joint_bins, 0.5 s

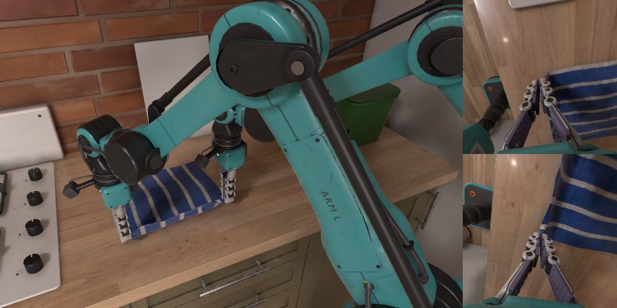R joints -36 45 125 0 90 -58, 531 190 65, 0 0 -100, 100 8 0, 2. L joints 30 37 132 0 90 -116, 510 459 67, 0 0 -100, 100 8 0, 2. Torso joints 224. Camera -84 473 649, 75 -36 -56, -42 -91 1

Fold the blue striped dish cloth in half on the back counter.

136 136 79 121 116 120 10 119 136 78 130 121 137 11 128
